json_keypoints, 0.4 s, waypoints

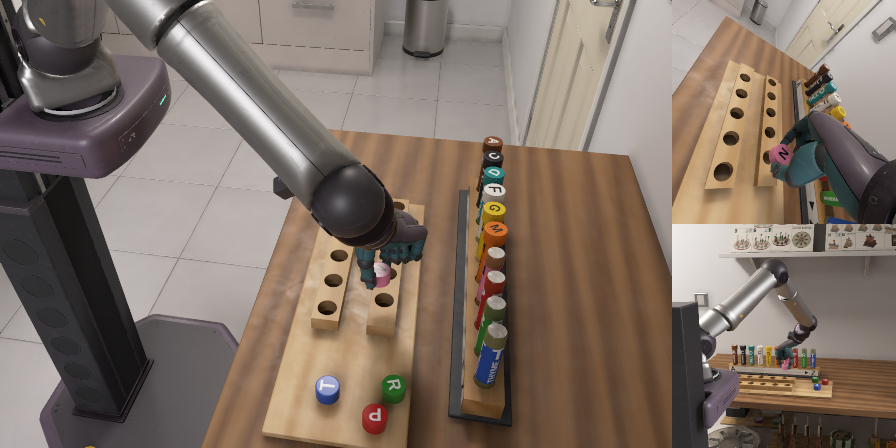R 567 -172 99, 0 0 -100, 37 93 0, 16, tips 15 25 124, 15 67 125, 7 44 69, -10 41 61, -21 40 55. Base. Camera 613 -753 685, -14 74 -65, 98 18 -1
{"arm": {"points": [567.3, -171.7, 218.5, 560.4, -188.8, 98.6, 573.8, -155.7, 98.4], "thumb": [15.4, 24.6, 124.3], "index": [14.8, 66.9, 125.4], "middle": [6.6, 43.6, 68.7], "ring": [-9.6, 40.7, 61.1], "little": [-21.5, 40.5, 54.9]}, "base": [0.0, 0.0, 0.000]}

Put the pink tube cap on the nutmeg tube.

{"arm": {"points": [650.7, -160.8, 295.2, 642.9, -167.6, 175.2, 658.9, -154.0, 175.2], "thumb": [15.7, 29.7, 123.5], "index": [15.2, 62.3, 124.6], "middle": [6.5, 43.6, 68.6], "ring": [-9.7, 40.8, 61.7], "little": [-21.2, 40.5, 54.8]}, "base": [0.1, 0.0, 0.000]}
